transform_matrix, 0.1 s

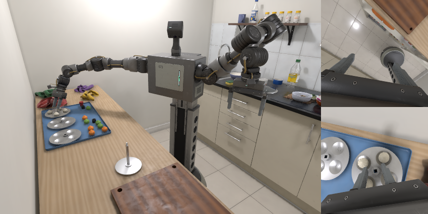R 518 -767 64, 50 4 -87, 8 -100 0, 38. L 388 527 320, 0 0 -100, 0 -100 0, 110. Base. Camera 1187 655 643, -76 -52 -39, -57 82 0
right matrix: 0.864 0.078 0.497 0.518 0.068 -0.997 0.040 -0.767 0.499 0.000 -0.867 0.064; gripper: 0.038
left matrix: 1.000 0.000 -0.001 0.388 0.000 -1.000 0.000 0.527 -0.001 0.000 -1.000 0.320; gripper: 0.110
base: 0.000 0.000 0.000

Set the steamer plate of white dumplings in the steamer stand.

right matrix: 0.863 0.096 0.496 0.517 0.083 -0.995 0.047 -0.766 0.498 0.000 -0.867 0.064
left matrix: 1.000 0.000 0.000 0.388 0.000 -1.000 0.000 0.527 0.000 0.000 -1.000 0.320
